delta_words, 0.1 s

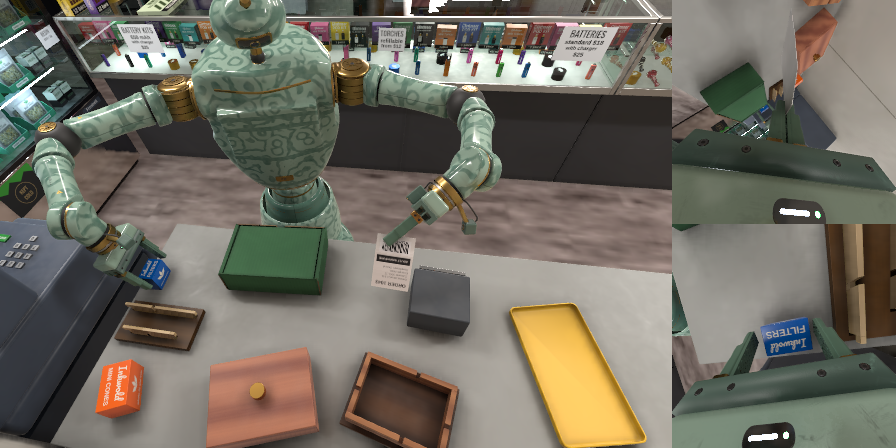R -499 717 458, 37 93 -1, -11 3 -99, 77. L 73 572 419, -78 48 -40, -12 -74 -66, 0. Base. Camera 1601, -5 78 63, 100 6 0

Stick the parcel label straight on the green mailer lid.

R down 11 near 1 tipaway 0 L right 0 close 1 B500500500
